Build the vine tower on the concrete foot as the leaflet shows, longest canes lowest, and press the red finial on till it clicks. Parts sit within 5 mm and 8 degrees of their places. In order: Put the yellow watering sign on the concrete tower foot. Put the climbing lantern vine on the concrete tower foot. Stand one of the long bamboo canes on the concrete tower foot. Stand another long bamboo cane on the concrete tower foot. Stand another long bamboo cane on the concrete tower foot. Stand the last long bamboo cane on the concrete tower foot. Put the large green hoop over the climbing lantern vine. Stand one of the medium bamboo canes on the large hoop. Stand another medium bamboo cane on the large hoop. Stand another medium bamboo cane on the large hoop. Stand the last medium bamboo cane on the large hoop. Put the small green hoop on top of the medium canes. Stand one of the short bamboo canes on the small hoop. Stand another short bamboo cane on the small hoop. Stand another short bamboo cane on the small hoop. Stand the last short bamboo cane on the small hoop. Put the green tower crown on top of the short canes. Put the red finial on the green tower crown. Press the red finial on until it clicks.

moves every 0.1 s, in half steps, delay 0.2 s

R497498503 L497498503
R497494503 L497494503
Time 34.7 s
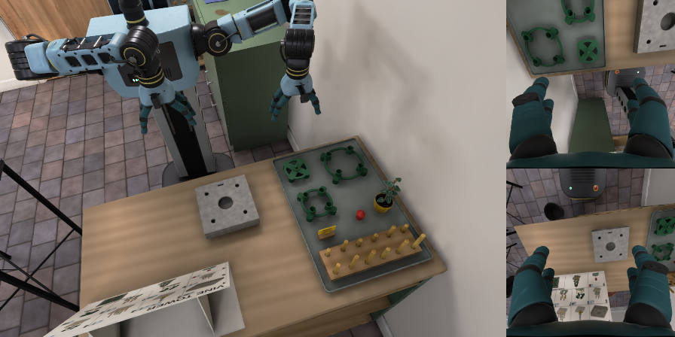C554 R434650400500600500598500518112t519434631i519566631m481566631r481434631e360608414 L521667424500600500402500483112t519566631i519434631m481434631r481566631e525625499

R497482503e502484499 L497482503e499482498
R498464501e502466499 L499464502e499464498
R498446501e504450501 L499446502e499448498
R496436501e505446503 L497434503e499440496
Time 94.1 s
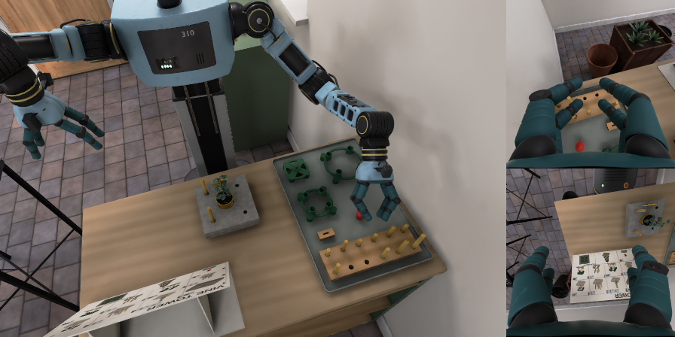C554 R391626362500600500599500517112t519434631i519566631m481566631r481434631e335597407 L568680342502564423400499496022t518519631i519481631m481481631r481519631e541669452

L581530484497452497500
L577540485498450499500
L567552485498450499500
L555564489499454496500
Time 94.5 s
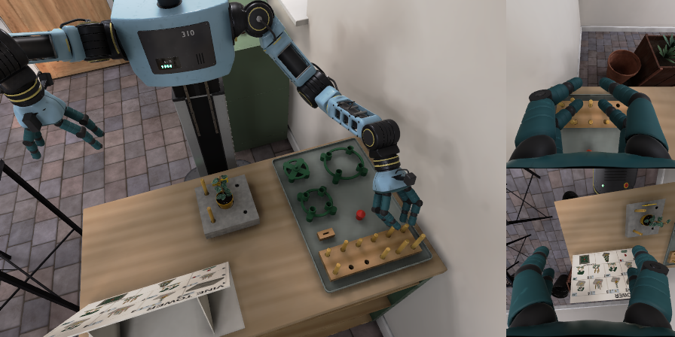C554 R391626362500600500599500517112t519434631i519566631m481566631r481434631e335597407 L584684339524563426405499468022t518519631i519481631m481481631r481519631e539668447

L535578492499464496500
L517584495499478496500
L506580498499488498500
L498566501
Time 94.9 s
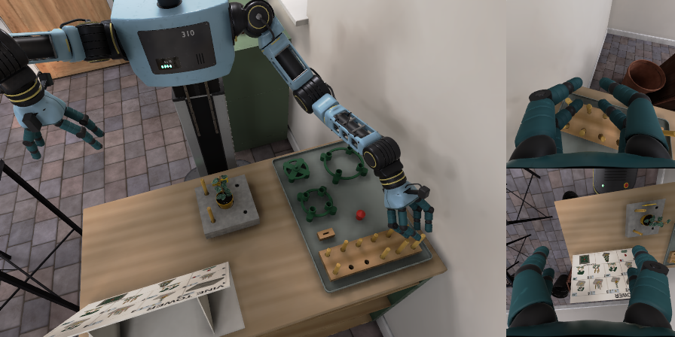C554 R391626362500600500599500517112t519434631i519566631m481566631r481434631e335597407 L595695337543562435417499444022t518519631i519481631m481481631r481519631e535667440

L497542503
hold
hold
hold
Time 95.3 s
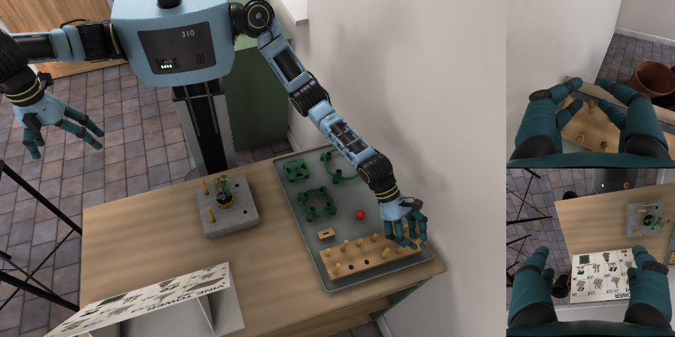C554 R391626362500600500599500517112t519434631i519566631m481566631r481434631e335597408 L596707336547561437420500440022t518519631i519481631m481481631r481519631e532668438

hold
hold
L498498501
L496498501
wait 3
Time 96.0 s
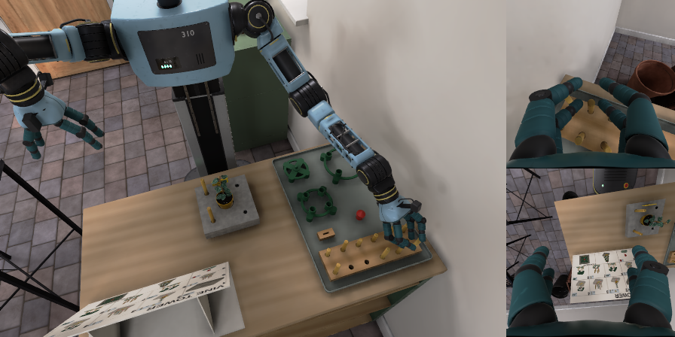C554 R391626362500600500599500517112t519434631i519566631m481566631r481434631e335597407 L596708336547561437420500440022t518519631i519481631m481481631r481519631e532668438

L498500501t500495500i500505500m500505500r500495500
L498502499
Lt500495500i500505500m500505500r500495500
Lt500495500i500505500m500506500r500495500
Lt500495500i500505500m500505500r500495500
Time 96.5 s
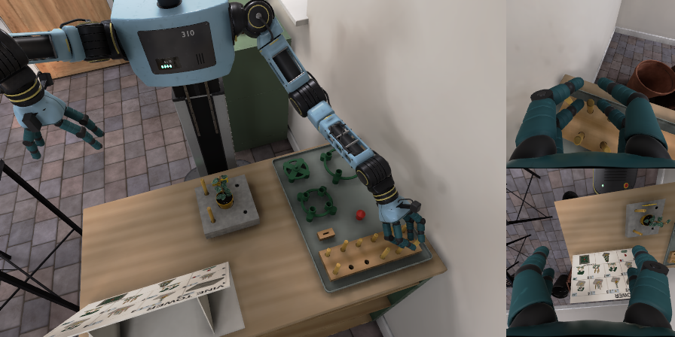C554 R391626362500600500599500517112t519434631i519566631m481566631r481434631e335597407 L596708336547561437420500440016t518516631i519484631m481484631r481516631e532668437

Lt500495500i500505500m500505500r500495500
Lt500495500i500505500m500501500r500500499
Lt500495500i500505500r500500499
Lt500495500i500505500
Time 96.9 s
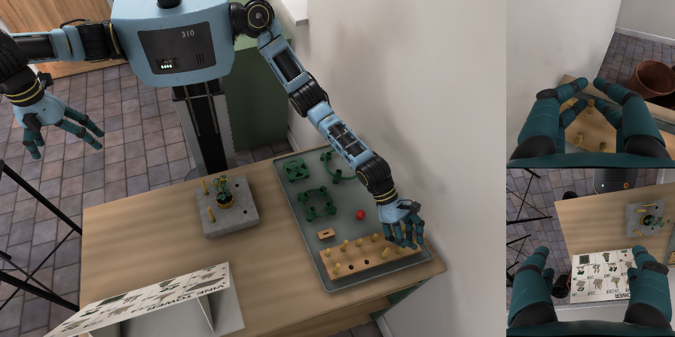C554 R391626362500600500599500517112t519434631i519566631m481566631r481434631e335597407 L596708336547561437420500440005t518510631i519489631m481487632r481513632e532668437

Lt500499499i500503499m500506498r500495499
L499494502t500496498i500507497m500511496r500490497
L499478502t500499498i500504497m500507497r500493498
L499458502i500503498
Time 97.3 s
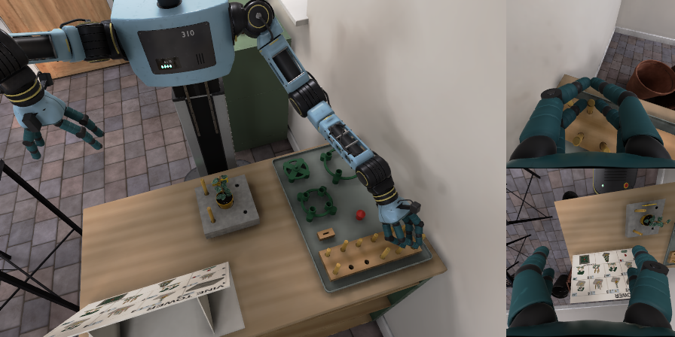C554 R391626362500600500599500517112t519434631i519566631m481566631r481434631e335597407 L596708336547562437420500440000t518506631i519493632m481488632r481514631e532668437

L497436503500502500500
L491424507500508500500e518496514
L468416513500518500500e523504531
L441418521500532500500
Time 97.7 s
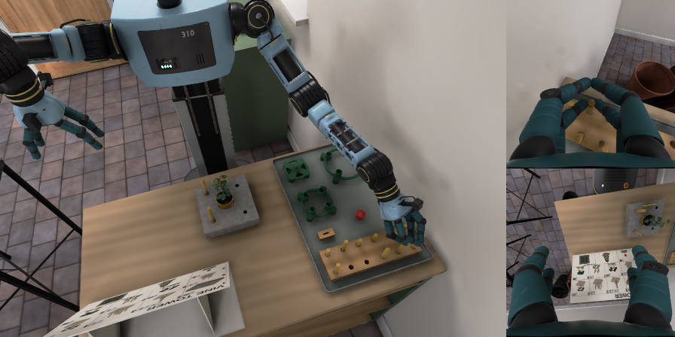C554 R391626362500600500599500517112t519434631i519566631m481566631r481434631e335597407 L595702336547562437420500440000t518507630i519494630m481489631r481513631e532668438

L414432528500542500500
L398450535500546500500
L386468536500548500500
L382482537500548500500
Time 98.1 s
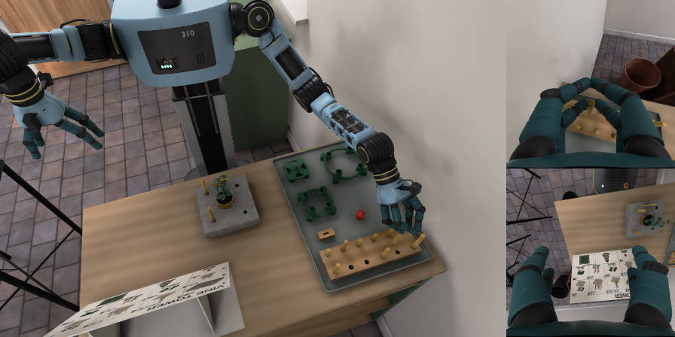C554 R391626362500600500599500517112t519434631i519566631m481566631r481434631e335597407 L587689338538561431412500453000t518507630i519494630m481489631r481513631e536670445

L379492536501548502500
L379500536501548502500
L380504538501548502500
L380508538501550502500e503508547
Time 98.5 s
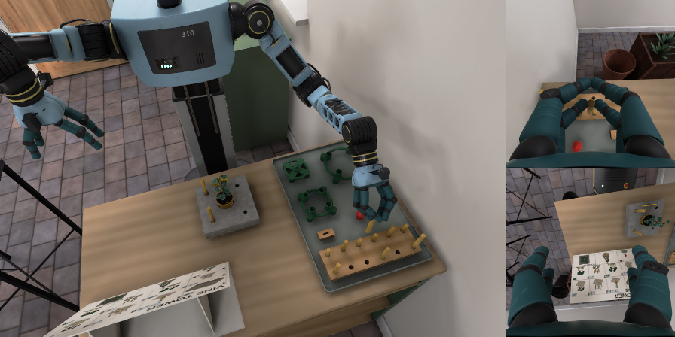C554 R391626362500600500599500517112t519434631i519566631m481566631r481434631e335597407 L567685344518561423402501478000t518507630i519494630m481489631r481513631e537675457

L380510538501550502500e503506541
L379514536501548502500e502504535
L381514536501548502500
L379514536501548502500
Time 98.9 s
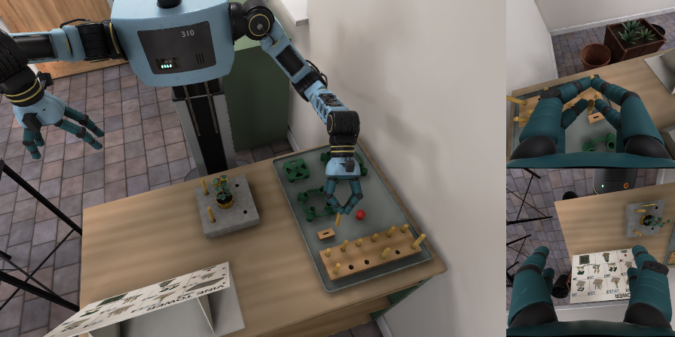C554 R391626362500600500599500517112t519434631i519566631m481566631r481434631e335597407 L546685350496562421400501506000t518507630i519494630m481489631r481513631e537677465

L379514536501548502500
L379514536501548502500
L379514536501548502500
L381512536501550502500
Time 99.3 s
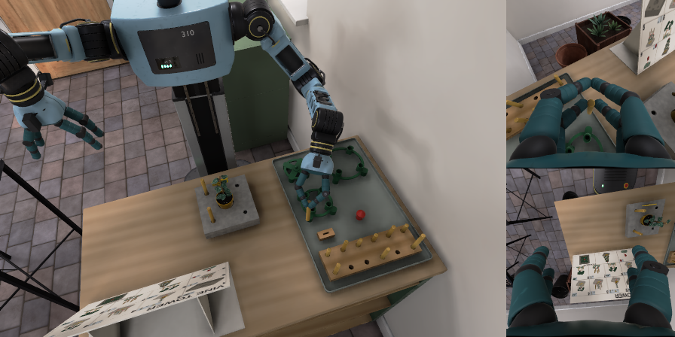C554 R391626362500600500599500517112t519434631i519566631m481566631r481434631e335597407 L525688356475562426406501533000t518507630i519494630m481489631r481513631e536678470

L379512536501550502500
L381512536501548502500
L381516536501548502500
L385518534500544500500
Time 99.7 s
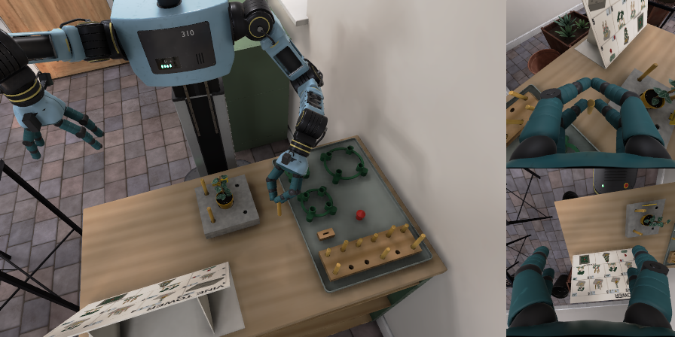C554 R391626362500600500599500517112t519434631i519566631m481566631r481434631e335597407 L504690363455562436419500558000t518507630i519494630m481489631r481513631e535679471

L406526528500536500500
L431530521499522502500
L464524512499512502500
L483512507
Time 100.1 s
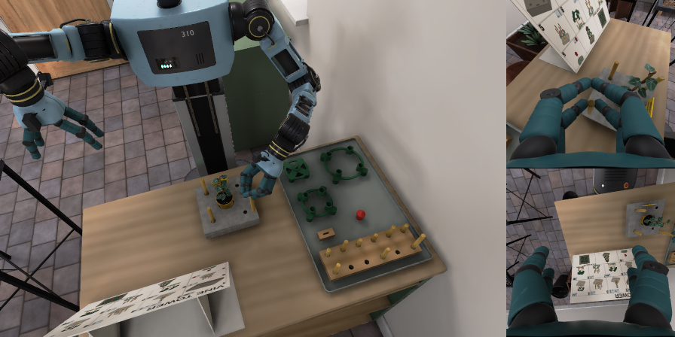C554 R391626362500600500599500517112t519434631i519566631m481566631r481434631e335597407 L484694369440562450436500577000t518507630i519494630m481489631r481513631e533680469

hold
hold
hold
hold
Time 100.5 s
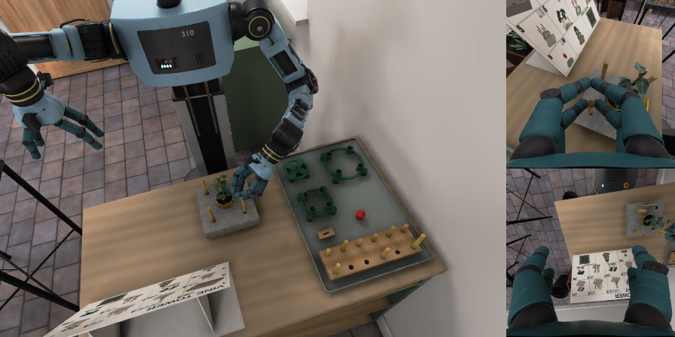C554 R391626362500600500599500517112t519434631i519566631m481566631r481434631e335597407 L479697370437561453440500580000t518507630i519494630m481489631r481513631e531681469

hold
L501500502
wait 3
L502506501502500501500
L504512499504500501500
L504520499506500500500
L504526499504500501500
L502530501
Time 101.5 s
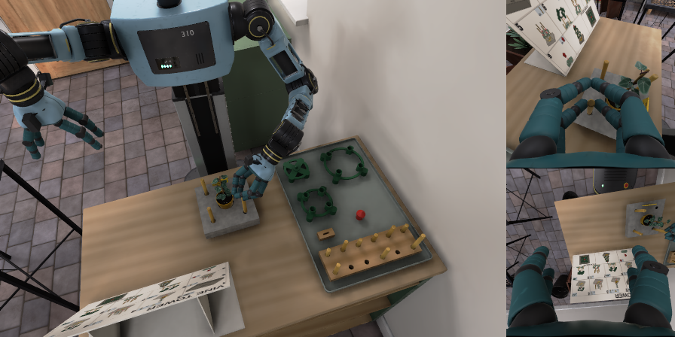C554 R391626362500600500599500517112t519434631i519566631m481566631r481434631e335597407 L480698370436562453440499580000t518507630i519494630m481489631r481513631e531681468

L501530502
L499520504
hold
L501502502
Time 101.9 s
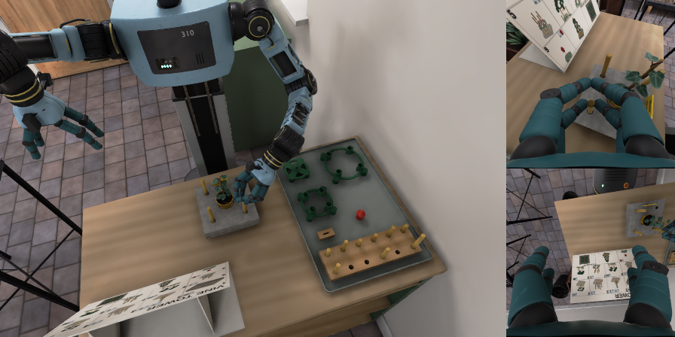C554 R391626362500600500599500517112t519434631i519566631m481566631r481434631e335597407 L480703369436562455440497580000t518507630i519494630m481489631r481513631e530682468

hold
hold
L501498502m500506498
Lt500502500i500499500m500503499r500497499
Lt500508501i500492501m500497500r500502500
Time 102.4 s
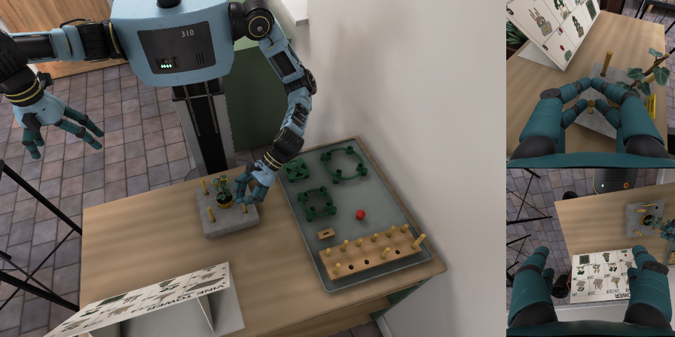C554 R391626362500600500599500517112t519434631i519566631m481566631r481434631e335597407 L480704369436562455440497580000t518507630i519494630m481489631r481513631e530682469

L501498502t500511501i500488501m500493500r500506500
Lt500510501m500492500r500506500
L501494502i500493500
L501476502t500502500m500497500
L502456501500498500500
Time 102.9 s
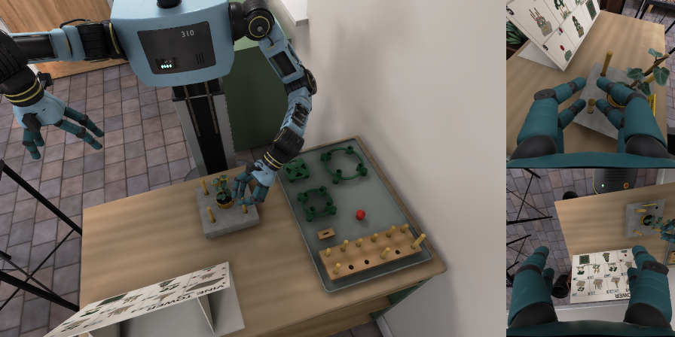C554 R391626362500600500599500517112t519434631i519566631m481566631r481434631e335597407 L480704369436562455440497580017t518517631i519484631m481484631r481517631e530682469

L522442496500492500500
L545440491500484500500
L579450484498472501500
L605464481498462501500
